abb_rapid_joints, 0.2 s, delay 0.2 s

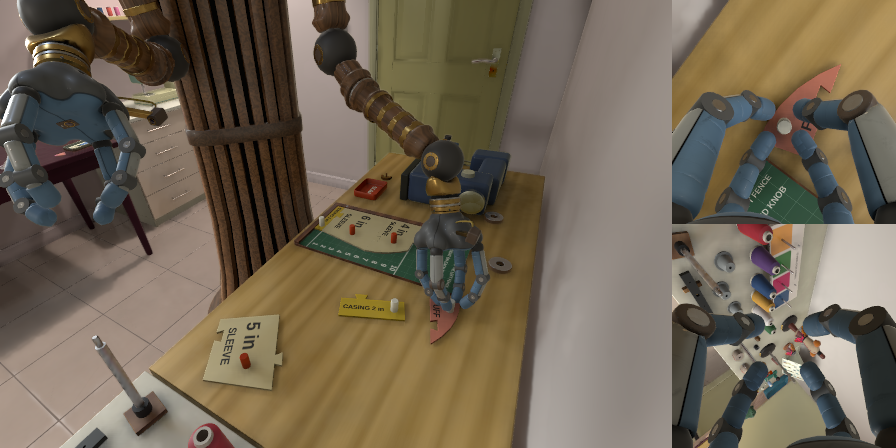R joints 42 -16 -39 122 0 -63 0, 642 -187 375, 74 7 -67, 67 -18 72, 60, tips 0 -40 179, 39 0 179, 0 39 179, -39 0 179. L joints 17 2 2 69 16 -47 101, 630 366 39, 47 -6 -88, 54 -77 34, 34, tips 0 26 179, 26 0 179, 0 -27 179, -25 0 179. Torso joints 687. Base. Camera 1058 36 557, -82 18 -55, 24 97 -5
T_ROB_R: MoveAbsJ [42.4,-15.9,-39.3,122.3,0.2,-62.5,0.2], vmax, fine, tool0;
T_ROB_R: g_MoveTo 59.6;
T_ROB_R: Set_thumb [0.0,-39.8,178.6];
T_ROB_R: Set_index [39.3,0.0,178.5];
T_ROB_R: Set_middle [0.0,39.4,178.5];
T_ROB_R: Set_ring [-39.4,0.0,178.5];
T_ROB_L: MoveAbsJ [16.7,2.4,2.1,69.3,16.3,-47.1,100.9], vmax, fine, tool0;
T_ROB_L: g_MoveTo 33.8;
T_ROB_L: Set_thumb [0.0,26.3,178.6];
T_ROB_L: Set_index [26.2,0.2,178.9];
T_ROB_L: Set_middle [-0.5,-27.1,179.4];
T_ROB_L: Set_ring [-25.2,0.2,179.3];
Set_torso [686.7];
Set_base [0.0,0.0,0.0];

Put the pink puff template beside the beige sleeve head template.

T_ROB_R: MoveAbsJ [42.4,-16.0,-39.3,122.3,0.2,-62.5,0.2], vmax, fine, tool0;
T_ROB_R: g_MoveTo 60.0;
T_ROB_R: Set_thumb [0.0,-39.9,178.6];
T_ROB_R: Set_index [39.5,0.0,178.4];
T_ROB_R: Set_middle [0.0,39.6,178.4];
T_ROB_R: Set_ring [-39.6,0.0,178.4];
T_ROB_L: MoveAbsJ [16.7,2.7,2.2,67.6,16.6,-45.8,100.4], vmax, fine, tool0;
T_ROB_L: g_MoveTo 19.6;
T_ROB_L: Set_thumb [0.0,19.7,178.6];
T_ROB_L: Set_index [18.2,0.2,179.1];
T_ROB_L: Set_middle [-0.5,-19.0,179.2];
T_ROB_L: Set_ring [-17.5,0.2,179.1];
Set_base [0.0,-0.3,0.0];
